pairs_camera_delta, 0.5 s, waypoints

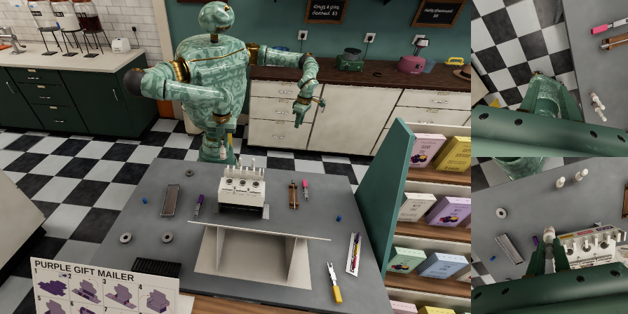R -54 -56 955, -1 76 65, 99 10 -10, 15. L 322 -169 1145, -1 76 65, -61 51 -60, 34. Base. Camera 858, 1 -76 -66

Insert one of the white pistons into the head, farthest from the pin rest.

R: position x=+28 y=+44 z=-81 rotation rx=-0.2 ry=+0.0 rz=+0.1 grip=-6 | L: position x=+0 y=+0 z=+0 | base forward=+0 left=+0 turn_left=+0.0
